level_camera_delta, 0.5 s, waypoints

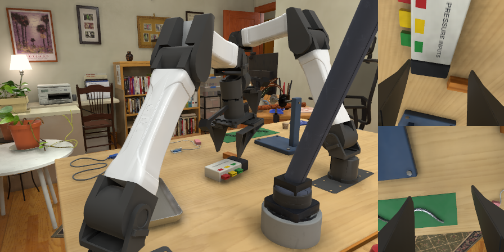R 201 169 921, -1 100 3, -84 0 -54, 75. L 103 239 714, 15 98 13, -65 0 76, 75. Camera 297, -1 22 97, 100 2 0

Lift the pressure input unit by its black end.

L524542507505497494500
